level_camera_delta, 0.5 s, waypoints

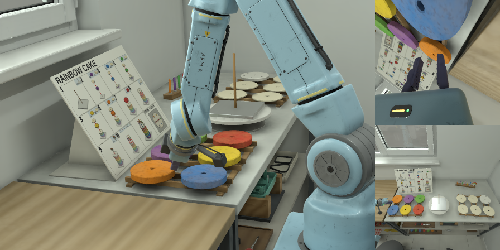R -55 497 1217, -23 77 60, -14 58 -80, 30. Base. Camera 570, -2 31 95, 100 5 0

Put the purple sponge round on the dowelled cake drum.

R441540453563510476500
